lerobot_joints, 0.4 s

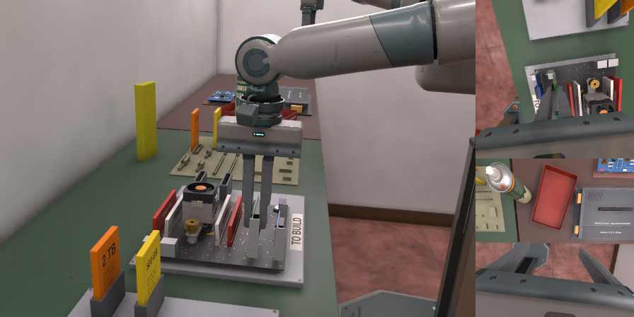R joints 103 59 -86 124 -75 99 -113, 475 -295 271, 0 0 -100, 0 -100 0, 128. L joints 83 93 -95 97 -91 77 -78, 411 681 72, 0 0 -100, 99 13 0, 12. Torso joints 783. Base. Camera 265 1342 411, 25 -91 -33, -96 -27 3
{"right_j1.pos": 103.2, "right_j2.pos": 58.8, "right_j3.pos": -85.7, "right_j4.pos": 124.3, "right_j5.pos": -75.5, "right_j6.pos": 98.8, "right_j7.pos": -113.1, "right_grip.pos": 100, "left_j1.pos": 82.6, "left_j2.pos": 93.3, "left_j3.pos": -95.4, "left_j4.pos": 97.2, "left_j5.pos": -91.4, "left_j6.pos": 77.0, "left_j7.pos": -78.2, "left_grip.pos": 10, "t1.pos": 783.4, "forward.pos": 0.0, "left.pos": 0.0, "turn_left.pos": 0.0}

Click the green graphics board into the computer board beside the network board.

{"right_j1.pos": 103.1, "right_j2.pos": 58.8, "right_j3.pos": -85.8, "right_j4.pos": 124.4, "right_j5.pos": -75.6, "right_j6.pos": 98.8, "right_j7.pos": -113.1, "right_grip.pos": 100, "left_j1.pos": 82.6, "left_j2.pos": 93.2, "left_j3.pos": -95.4, "left_j4.pos": 97.2, "left_j5.pos": -91.3, "left_j6.pos": 77.1, "left_j7.pos": -78.1, "left_grip.pos": 21, "t1.pos": 783.7, "forward.pos": -0.1, "left.pos": 0.1, "turn_left.pos": 0.0}
